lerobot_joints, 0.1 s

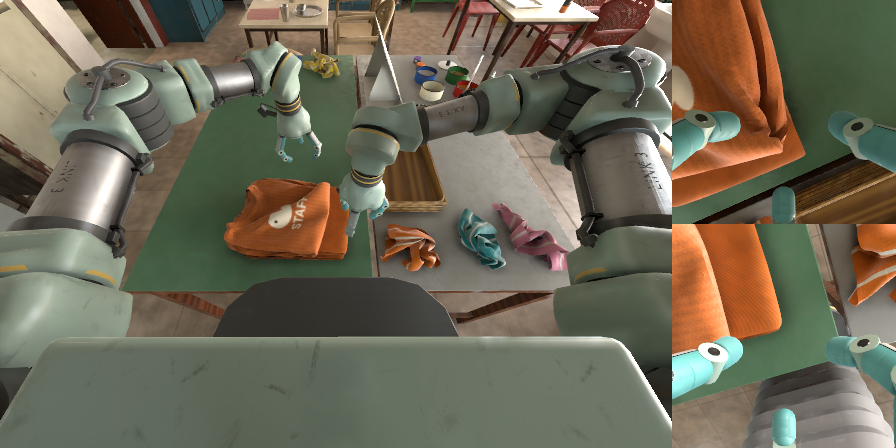R joints 97 23 -104 121 -120 90 31, 401 -51 1015, 5 4 -100, -77 -64 -6, 64, tips 0 -40 147, 35 20 146, -35 20 147. L joints 92 18 -100 67 -115 89 30, 641 105 1014, 14 -4 -99, 98 12 13, 68, tips 0 42 147, 36 -21 146, -36 -21 147. Torso joints 454. Base. Head 0 58. Camera 97 0 1475, 53 0 -85, 0 -100 0
{"right_j1.pos": 96.9, "right_j2.pos": 23.1, "right_j3.pos": -103.7, "right_j4.pos": 120.6, "right_j5.pos": -120.0, "right_j6.pos": 89.9, "right_j7.pos": 31.4, "right_grip.pos": 45, "right_thumb_x.pos": 0.0, "right_thumb_y.pos": -40.3, "right_thumb_z.pos": 146.8, "right_index_x.pos": 34.6, "right_index_y.pos": 19.9, "right_index_z.pos": 146.3, "right_middle_x.pos": -34.6, "right_middle_y.pos": 20.0, "right_middle_z.pos": 146.5, "left_j1.pos": 92.2, "left_j2.pos": 18.1, "left_j3.pos": -100.5, "left_j4.pos": 67.1, "left_j5.pos": -115.1, "left_j6.pos": 88.8, "left_j7.pos": 30.3, "left_grip.pos": 48, "left_thumb_x.pos": 0.0, "left_thumb_y.pos": 42.4, "left_thumb_z.pos": 146.6, "left_index_x.pos": 36.3, "left_index_y.pos": -21.0, "left_index_z.pos": 146.3, "left_middle_x.pos": -36.3, "left_middle_y.pos": -21.4, "left_middle_z.pos": 146.7, "t1.pos": 453.7, "forward.pos": 0.0, "left.pos": 0.0, "turn_left.pos": 0.0, "pan.pos": 0.0, "tilt.pos": 58.0}

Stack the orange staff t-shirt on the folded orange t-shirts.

{"right_j1.pos": 98.2, "right_j2.pos": 12.7, "right_j3.pos": -103.5, "right_j4.pos": 116.9, "right_j5.pos": -120.0, "right_j6.pos": 91.0, "right_j7.pos": 28.5, "right_grip.pos": 45, "right_thumb_x.pos": 0.0, "right_thumb_y.pos": -40.5, "right_thumb_z.pos": 146.8, "right_index_x.pos": 34.1, "right_index_y.pos": 20.1, "right_index_z.pos": 146.3, "right_middle_x.pos": -34.9, "right_middle_y.pos": 20.0, "right_middle_z.pos": 146.5, "left_j1.pos": 93.7, "left_j2.pos": 13.9, "left_j3.pos": -101.2, "left_j4.pos": 66.2, "left_j5.pos": -115.2, "left_j6.pos": 90.7, "left_j7.pos": 30.6, "left_grip.pos": 50, "left_thumb_x.pos": 0.0, "left_thumb_y.pos": 43.4, "left_thumb_z.pos": 146.6, "left_index_x.pos": 38.3, "left_index_y.pos": -22.0, "left_index_z.pos": 146.3, "left_middle_x.pos": -38.3, "left_middle_y.pos": -22.4, "left_middle_z.pos": 146.7, "t1.pos": 453.7, "forward.pos": 0.0, "left.pos": -0.2, "turn_left.pos": 0.0, "pan.pos": -0.2, "tilt.pos": 57.9}
